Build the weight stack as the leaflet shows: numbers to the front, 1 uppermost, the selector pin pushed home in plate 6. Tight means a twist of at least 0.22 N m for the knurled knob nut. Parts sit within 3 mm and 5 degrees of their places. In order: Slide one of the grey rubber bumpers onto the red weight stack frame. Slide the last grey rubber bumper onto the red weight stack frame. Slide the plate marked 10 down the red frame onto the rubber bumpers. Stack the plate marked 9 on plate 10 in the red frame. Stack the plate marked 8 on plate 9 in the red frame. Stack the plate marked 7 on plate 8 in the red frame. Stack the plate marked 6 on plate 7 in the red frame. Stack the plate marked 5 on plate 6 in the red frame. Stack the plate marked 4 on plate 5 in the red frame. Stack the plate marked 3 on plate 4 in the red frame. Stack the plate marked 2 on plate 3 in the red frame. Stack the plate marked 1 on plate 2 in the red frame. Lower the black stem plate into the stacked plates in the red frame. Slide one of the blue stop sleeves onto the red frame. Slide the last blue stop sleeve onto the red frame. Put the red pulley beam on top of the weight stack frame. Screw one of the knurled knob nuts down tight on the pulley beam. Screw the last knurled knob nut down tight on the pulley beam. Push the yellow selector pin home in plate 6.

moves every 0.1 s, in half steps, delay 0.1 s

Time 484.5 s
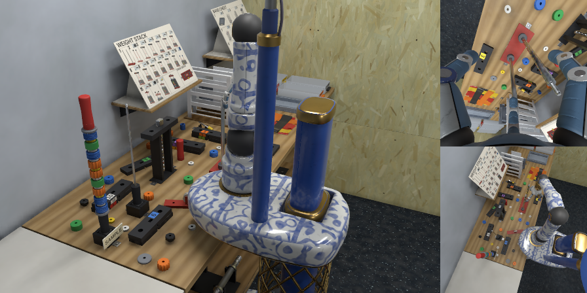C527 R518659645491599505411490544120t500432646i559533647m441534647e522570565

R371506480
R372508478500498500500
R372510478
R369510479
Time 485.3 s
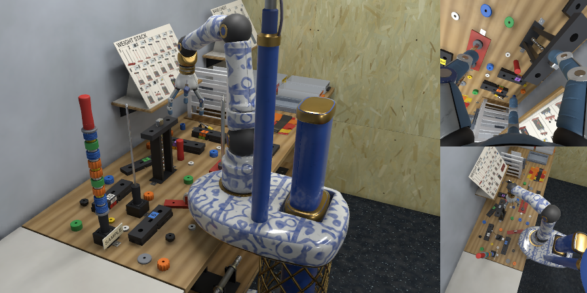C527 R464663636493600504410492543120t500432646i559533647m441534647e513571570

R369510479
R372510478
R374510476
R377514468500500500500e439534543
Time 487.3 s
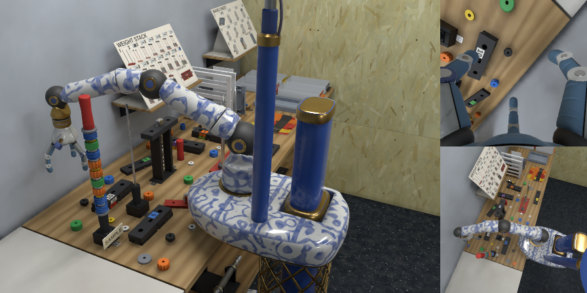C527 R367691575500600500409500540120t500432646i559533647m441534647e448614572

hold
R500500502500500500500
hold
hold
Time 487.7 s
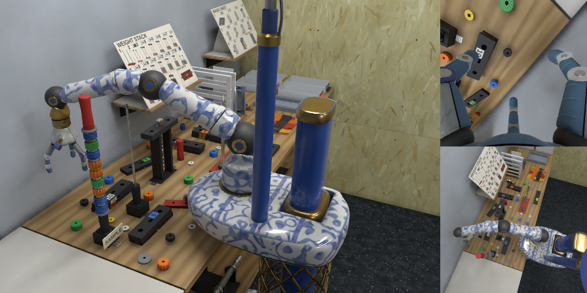C527 R367691575500600500408500540120t500432646i559533647m441534647e447615572

R502498500 B500497500
B498490499
B496479499
B495468498
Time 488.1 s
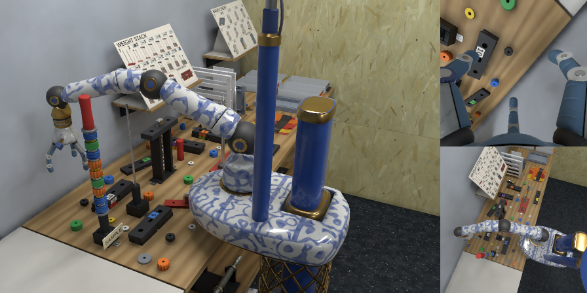C527 R368691577500600500408500540120t500432646i559533647m441534647e448615573

B494459498
R500500502 B492452497
B491448497
B492447497
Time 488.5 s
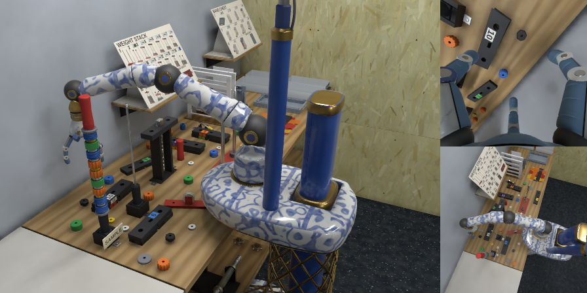C527 R379691594500600500409500541120t500432646i559533647m441534647e458615587

B492448498
B492451498
B493458498
B495467498
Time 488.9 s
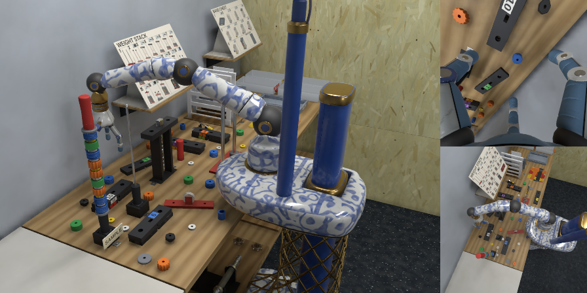C527 R392691613500600500409500541120t500432646i559533647m441534647e471615606

B496477498
B498488499
hold
hold
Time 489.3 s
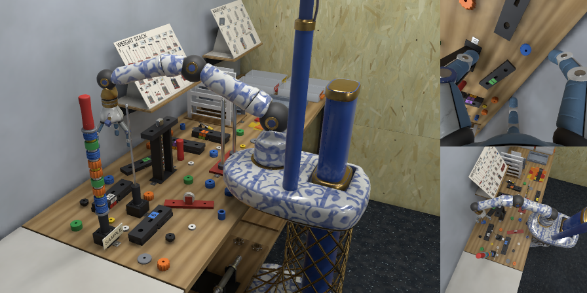C527 R397691620500600500409500542120t500432646i559533647m441534647e478615615

hold
hold
hold
hold
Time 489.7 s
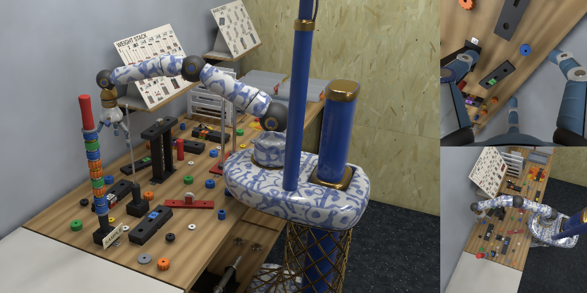C527 R397691620500600500409500542120t500432646i559533647m441534647e477615615

R500510484
R498524462
R495544437
R493558419
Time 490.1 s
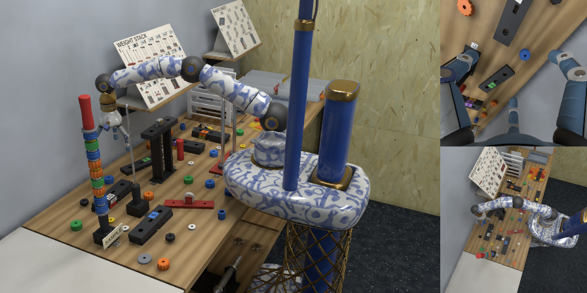C527 R397695615500600500409500542120t500432646i559533647m441534647e477615614

R494572411
R494580413500498500500
R496582431
R499576454
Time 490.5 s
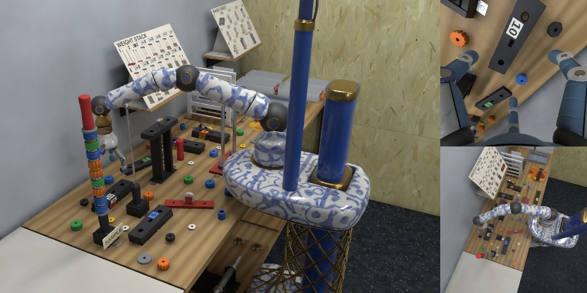C527 R395710597501600501409501541120t500432646i559533647m441534647e473620606

R501558476
R501540490
R500520498
hold
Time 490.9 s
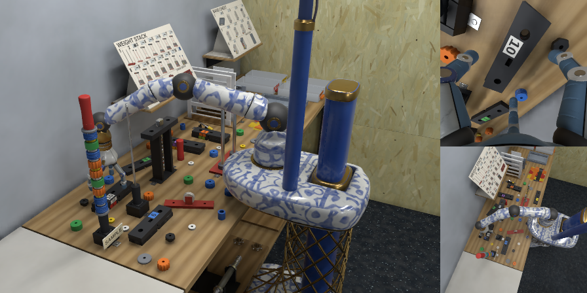C527 R395722592501600501409500541120t500432646i559533647m441534647e470627602

hold
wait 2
R500506500t500504500i498500500m502499500
R500516500t500510500i493497500m507496500
R500528500500498500500t500512500i490495500m510495500
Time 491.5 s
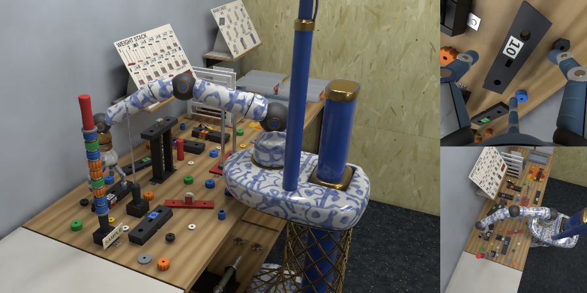C527 R395722592500600500409500541120t500432646i559533647m441534647e470627602

R500534500t500509500i491495500m510495500
R502538500t500505500i491494500m510494500
R502536500t500503500i490494500m510494500
R502528500t500504500i490494500m510494500
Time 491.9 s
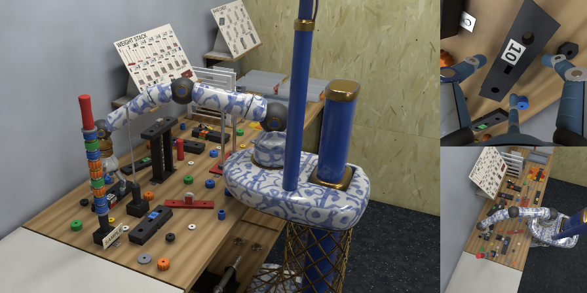C527 R395729592501600500408500540094t500445646i548528647m453527647e468631602

R500518500t500507500i490494500m510494500
Rt500508500i490494500m498501500
R502504500t500510500i490493499
R504500498t500512500i489493499
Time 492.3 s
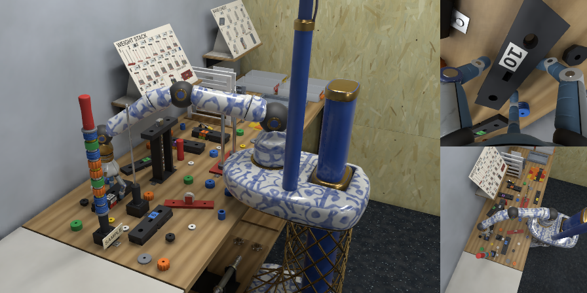C527 R395734592500600500408500540076t500452646i537523647m461523647e468634602

Rt500504500i490492499
R504500500t500498500i493493500
R504500500t500509498i490489496m513492498
Rt500521495i480483491m524485494
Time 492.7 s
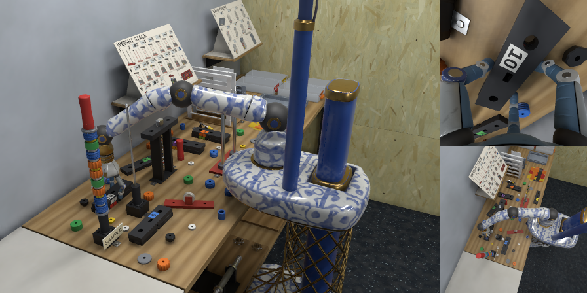C527 R396734592500600500409500540074t500456647i533523648m457525647e468634602

Rt500528492i472479486m531482490
Rt500528491i476478487m521483492
Rt500529491i477478487m520482491
Rt500529491i482478489m516482492
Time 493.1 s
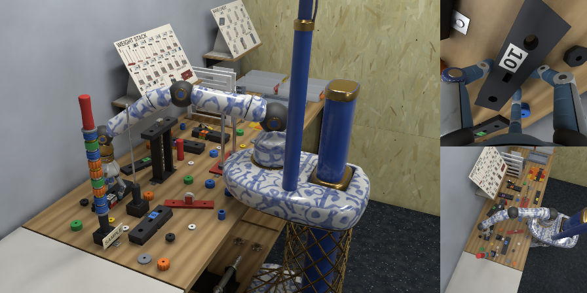C527 R396734592500600500408500540055t500458646i520522644m475522644e468634602

hold
Ri486477490m514482493
hold
hold
Ri487476490m513481493
hold
hold
Ri487475490m512480492
hold
hold
Ri488474490
hold
hold
Ri489474491m511480493
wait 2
R504494498
R504492498
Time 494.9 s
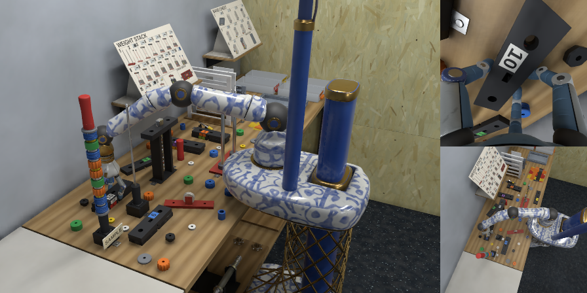C527 R396734592500600501409500540052t500458646i518522644m477521644e468634602

R504490498i490473490m510479493
R504488498
R504484500
R502482500
Ri491474490m509480493
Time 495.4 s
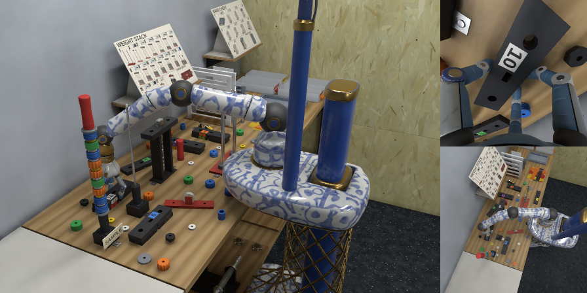C527 R396734592500600501408500540052t500457647i518521644m477521644e468633602

R500484500
R500486500
Ri491475491m508480494
hold
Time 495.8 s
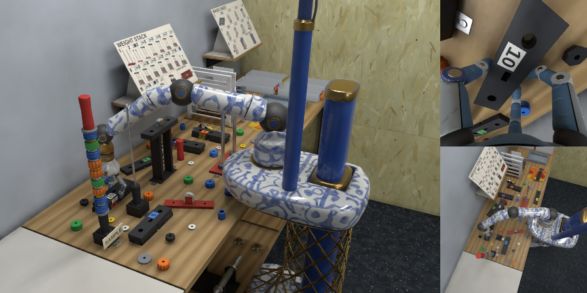C527 R396733592500600501408500540052t500456647i519519644m477520644e468632602

R502482500
hold
Ri492476492m507480494
hold
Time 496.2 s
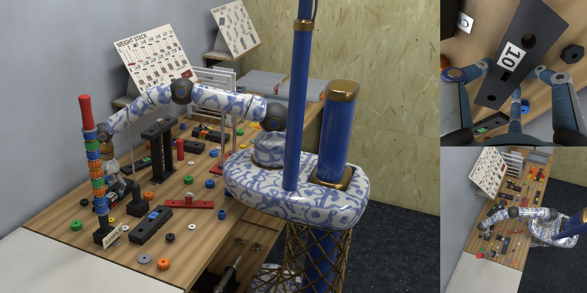C527 R396731592500600501408500540052t500455647i519519644m477519644e468631602

R502486500
R502476500
R502462500i493475492m506480494
R502452500
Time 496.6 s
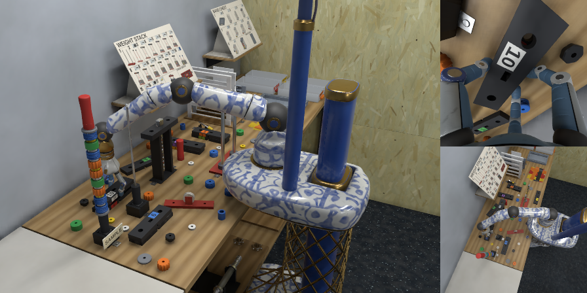C527 R396730592500600501408500540052t500455647i519519644m477519645e469630602

R504440500
R506430499
R506416499
R506410499t500533490i494475492m505480494e517460508
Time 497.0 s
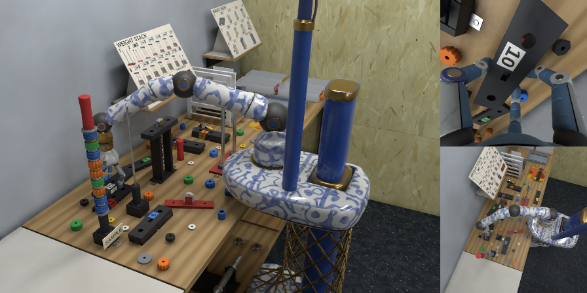C527 R396720592500600500408500540052t500455647i519519645m477519645e471624602

R506406501498502498500
R508404501
R510404499500502498500
R510404499
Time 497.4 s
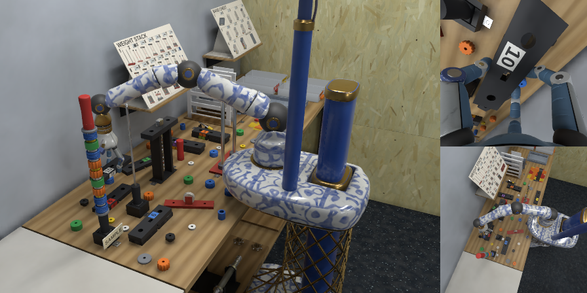C527 R397702592500600500409500541052t500455647i519519645m476519645e475615603

R510406499i495476492m505479493
R514408504500502498500
R523412511
R534418520
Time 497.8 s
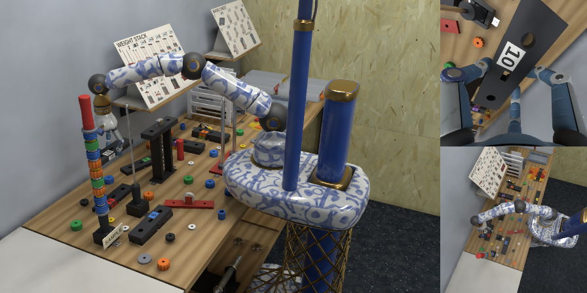C527 R399686592500600500409500541052t500454647i519518645m476518644e479608602

R547426531
R560432541
R575442553500502498500
R587448564
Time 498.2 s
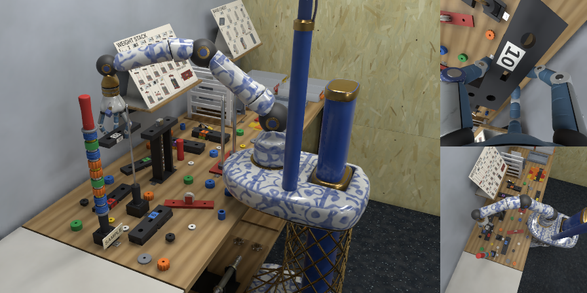C527 R408669598500600501409500542052t500454647i519518645m477518644e489596606

R598454573
R606456578
R608458580
R608458580
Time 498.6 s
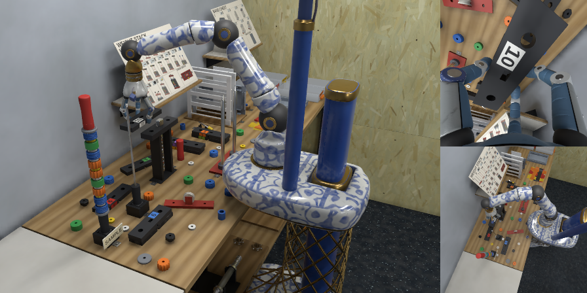C527 R428660612500600501410500543052t500454647i519518645m477518644e508581610

R606458580500502496500
R607458582
R607458582
R608458580m504480494
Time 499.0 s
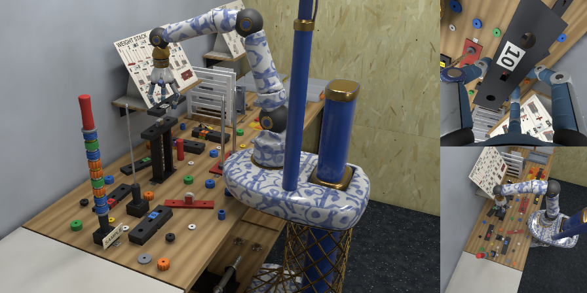C527 R450653629500600501410500544052t500454647i519518644m477518644e527573607

R606456580
R606458580
R608464577
R609470569500502496500
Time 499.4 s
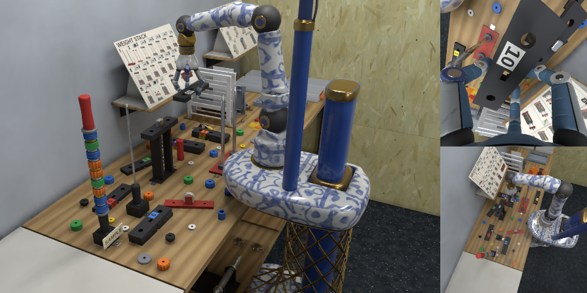C527 R472646646500600501410500544052t500454647i519518644m476518644e540569601

R604478556
R598488545
R585498536
R572504526
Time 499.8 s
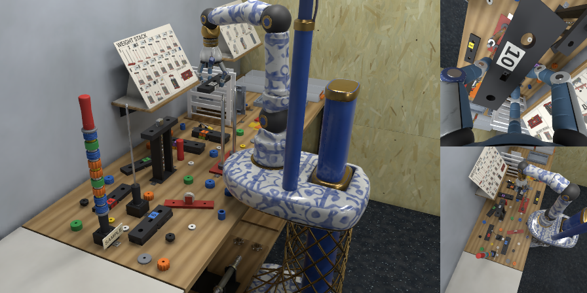C527 R494642658500600501410500544052t500454647i519518644m476518644e547569596

R553510514
R538512504
R522508500
R510504501
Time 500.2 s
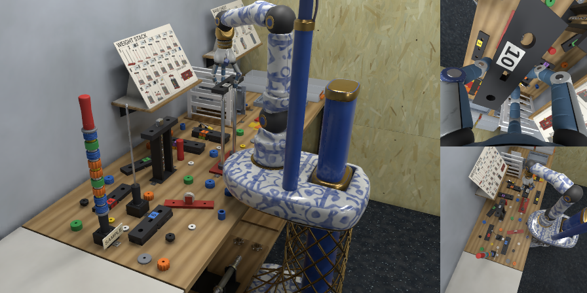C527 R506646662501600501410500544052t500454647i519518644m476518644e550569593

R504498500
hold
hold
hold
